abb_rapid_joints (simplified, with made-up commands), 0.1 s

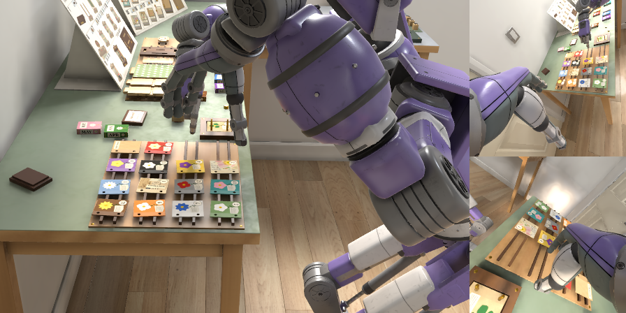R joints 99 62 -60 107 109 -75 -48, 464 -182 66, -1 2 -100, 3 100 2, 41, tips 15 9 125, 15 85 125, 6 44 74, -10 40 66. L joints 139 77 -58 97 116 -100 -15, 421 340 323, 0 -1 -100, -67 75 0, 96, tips 15 12 123, 21 -106 124, 4 -106 125, -13 -107 122. Torso joints 307. Base. Camera 417 1060 676, -4 -87 -49, -100 2 4
T_ROB_R: MoveAbsJ [98.7,62.0,-59.7,107.3,109.1,-74.7,-48.2], v10, fine, tool0;
T_ROB_R: g_MoveTo 40.6;
T_ROB_R: Set_thumb [15.0,8.6,124.6];
T_ROB_R: Set_index [15.0,84.9,125.5];
T_ROB_R: Set_middle [6.2,43.5,74.3];
T_ROB_R: Set_ring [-10.0,40.1,65.5];
T_ROB_L: MoveAbsJ [139.0,77.2,-58.1,97.3,115.8,-100.0,-15.2], v10, fine, tool0;
T_ROB_L: g_MoveTo 96.0;
T_ROB_L: Set_thumb [15.1,12.0,123.1];
T_ROB_L: Set_index [21.1,-105.7,124.2];
T_ROB_L: Set_middle [4.0,-106.2,125.3];
T_ROB_L: Set_ring [-12.5,-106.9,121.5];
Set_torso [307.5];
Set_base [0.0,0.0,0.0];

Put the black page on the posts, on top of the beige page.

T_ROB_R: MoveAbsJ [101.1,51.7,-60.9,101.3,104.8,-75.2,-45.5], v500, fine, tool0;
T_ROB_R: g_MoveTo 40.9;
T_ROB_R: Set_thumb [14.9,8.8,124.6];
T_ROB_R: Set_index [15.1,84.6,125.5];
T_ROB_R: Set_middle [6.2,43.6,73.8];
T_ROB_R: Set_ring [-10.0,40.1,65.7];
T_ROB_L: MoveAbsJ [139.0,77.2,-58.1,97.3,115.9,-100.0,-15.2], v10, fine, tool0;
Set_base [-0.1,-0.1,0.0];
